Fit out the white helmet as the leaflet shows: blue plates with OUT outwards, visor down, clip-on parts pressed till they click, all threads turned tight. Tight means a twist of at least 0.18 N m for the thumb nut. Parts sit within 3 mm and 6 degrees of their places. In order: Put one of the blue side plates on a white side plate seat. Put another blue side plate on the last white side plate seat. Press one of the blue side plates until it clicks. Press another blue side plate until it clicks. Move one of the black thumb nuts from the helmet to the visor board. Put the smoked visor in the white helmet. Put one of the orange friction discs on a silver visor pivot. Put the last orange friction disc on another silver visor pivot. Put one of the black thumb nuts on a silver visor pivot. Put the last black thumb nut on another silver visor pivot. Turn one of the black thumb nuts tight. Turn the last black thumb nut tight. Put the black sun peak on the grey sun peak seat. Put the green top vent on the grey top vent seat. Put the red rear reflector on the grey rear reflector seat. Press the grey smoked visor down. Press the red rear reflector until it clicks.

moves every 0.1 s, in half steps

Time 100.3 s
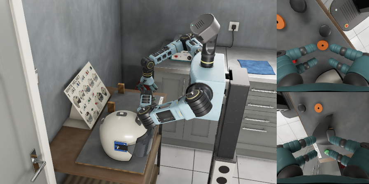C531 R516760670500600500411500545025t519480609i519520609m481520609r481480609e582682702 L514788620500600500557500418023t519520609i519480609m481480609r481520609e515716545

L499550497
L501544498
L501532498
L501524496
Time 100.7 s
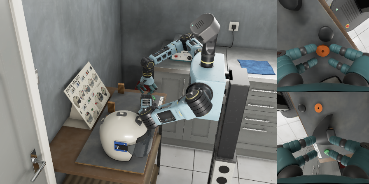C531 R516760670500600500411500545025t519480609i519520609m481520609r481480609e582682702 L514796620500600500557500418023t519520609i519480609m481480609r481520609e518719546

L501516496
L501510498
L501506498
hold
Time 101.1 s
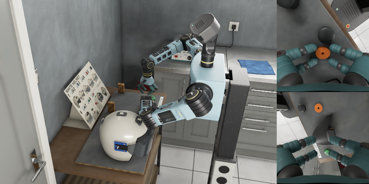C531 R516760670500600500411500545025t519480609i519520609m481520609r481480609e582682702 L514798620500600500556500417023t519520609i519480609m481480609r481520609e518719547

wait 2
Lt500495500i500505500m500505500r500495500
hold
Lt500495500i500505500m500505500r500495500
Lt500495500i500505500m500505500r500495500
